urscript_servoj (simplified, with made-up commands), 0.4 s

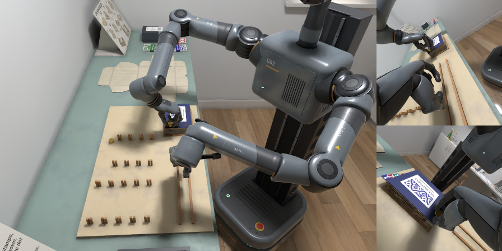R joints 75 79 -84 107 127 -90 -118, 432 -277 73, 0 -1 -100, -91 41 0, 12, tips 17 33 123, 25 63 124, 6 61 124, -13 40 60. L joints 60 32 -52 87 97 -78 -53, 538 -36 79, -2 0 -100, 36 93 -1, 12, tips 17 -26 107, 26 -67 109, 6 -44 74, -13 -40 67. Torso joints 557. Base. Camera 924 459 814, -48 -59 -65, -80 60 3
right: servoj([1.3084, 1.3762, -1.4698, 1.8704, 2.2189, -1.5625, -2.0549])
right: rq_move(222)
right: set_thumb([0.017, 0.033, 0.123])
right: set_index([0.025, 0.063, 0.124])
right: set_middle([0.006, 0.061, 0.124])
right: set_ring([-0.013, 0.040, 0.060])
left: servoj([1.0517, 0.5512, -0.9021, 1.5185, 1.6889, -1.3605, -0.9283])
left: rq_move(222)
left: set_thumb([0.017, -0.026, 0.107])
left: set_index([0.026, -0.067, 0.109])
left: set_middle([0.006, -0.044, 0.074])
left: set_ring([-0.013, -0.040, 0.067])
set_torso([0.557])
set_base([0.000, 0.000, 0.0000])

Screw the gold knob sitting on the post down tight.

right: servoj([1.2754, 1.6432, -1.5143, 2.0182, 2.3518, -1.0706, -1.5102])
right: rq_move(255)
right: set_thumb([0.018, 0.040, 0.121])
right: set_index([0.025, 0.059, 0.123])
right: set_middle([0.006, 0.056, 0.123])
right: set_ring([-0.013, 0.041, 0.057])
left: servoj([1.0504, 0.5510, -0.9028, 1.5176, 1.6882, -1.3597, -0.9298])
left: set_index([0.025, -0.067, 0.109])
left: set_middle([0.006, -0.044, 0.075])
left: set_ring([-0.013, -0.040, 0.066])
set_torso([0.558])
set_base([0.000, 0.000, -0.0005])
